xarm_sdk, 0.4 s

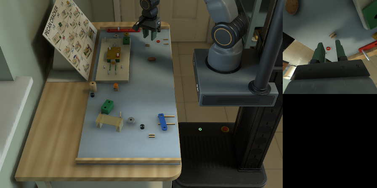R 386 -240 77, 0 1 -100, 86 -51 0, 33. Base. Camera 375 1151 1025, 3 -71 -70, -100 -2 -2
arm.set_servo_cartesian([385.5, -240.0, 77.3, -179.8, -0.3, 59.5])
arm.set_gripper_position(296)
base.move(0.0, 0.0, 0.0)

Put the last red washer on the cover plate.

arm.set_servo_cartesian([342.6, -276.9, 50.7, -179.7, 0.1, 48.5])
